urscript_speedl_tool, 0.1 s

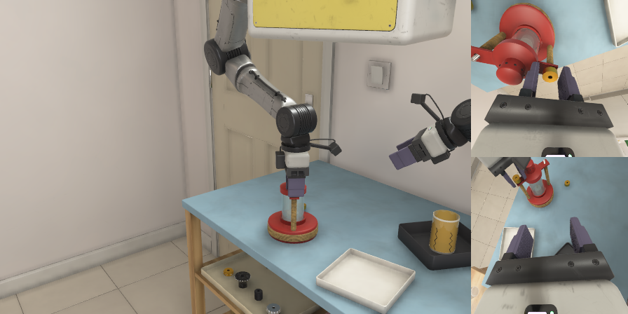R 380 360 1004, -70 58 42, 51 0 86, 66. L 135 448 1031, 0 100 0, 0 0 -100, 35. Base. Camera 598, -1 33 94, 100 3 0

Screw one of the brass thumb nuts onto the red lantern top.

speedl(in_tool([0.000, 0.000, 0.000, 0.00, 0.00, 0.00]), a=5) # right
rq_move(75) # right
speedl(in_tool([0.000, 0.000, 0.000, 0.01, 0.00, -0.33]), a=5) # left
rq_move(159) # left
set_base([0.000, 0.000, 0.00])
